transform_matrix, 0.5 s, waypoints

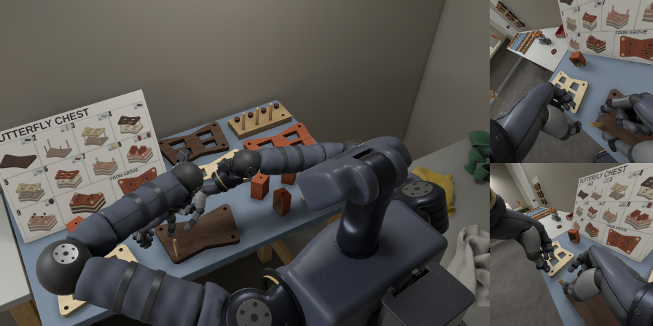R 463 145 110, -40 68 -62, 86 51 0, 12, tips 15 28 124, 15 66 126, 7 44 74, -10 40 66, -22 39 60. L 450 209 134, -7 -10 -99, -57 -81 12, 31, tips 15 -24 124, 21 -70 125, 4 -70 125, -12 -71 122, -27 -72 109. Base. Camera -297 500 1147, 57 -42 -71, -58 -81 1
right matrix: -0.316 0.862 -0.396 0.463 0.535 0.507 0.676 0.145 0.783 0.002 -0.622 0.110; gripper: 0.012; thumb: 0.015 0.028 0.124; index: 0.015 0.066 0.126; middle: 0.007 0.044 0.074; ring: -0.010 0.040 0.066; little: -0.022 0.039 0.060
left matrix: 0.820 -0.568 -0.070 0.450 -0.573 -0.813 -0.102 0.209 0.001 0.124 -0.992 0.134; gripper: 0.031; thumb: 0.015 -0.024 0.124; index: 0.021 -0.070 0.125; middle: 0.004 -0.070 0.125; ring: -0.012 -0.071 0.122; little: -0.027 -0.072 0.109
base: 0.000 0.000 0.000

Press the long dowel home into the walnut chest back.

right matrix: -0.316 0.862 -0.396 0.464 0.535 0.507 0.676 0.145 0.783 0.002 -0.621 0.110; middle: 0.006 0.044 0.073; little: -0.021 0.039 0.060
left matrix: 0.820 -0.569 -0.069 0.457 -0.573 -0.813 -0.101 0.196 0.001 0.123 -0.992 0.099; thumb: 0.016 -0.024 0.124
base: 0.000 0.000 -0.001
